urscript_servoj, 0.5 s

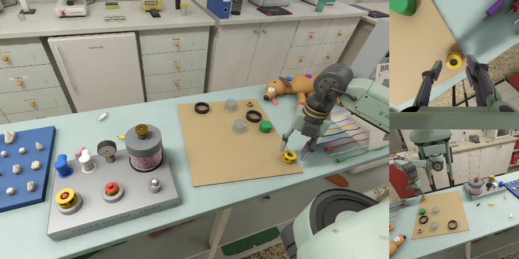R joints 100 100 -72 128 -71 97 70, 522 -199 62, 0 0 -100, -63 -77 0, 53. Torso joints 617. Base. Camera 192 255 558, 68 -24 -69, -28 -96 5
servoj([1.7425, 1.7502, -1.2612, 2.2281, -1.2340, 1.6979, 1.2225])
rq_move(142)
set_torso([0.617])
set_base([0.000, 0.000, 0.0000])

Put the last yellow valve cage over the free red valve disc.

servoj([1.7406, 1.7392, -1.2863, 2.2455, -1.2599, 1.6818, 1.2337])
set_base([0.000, 0.000, -0.0001])
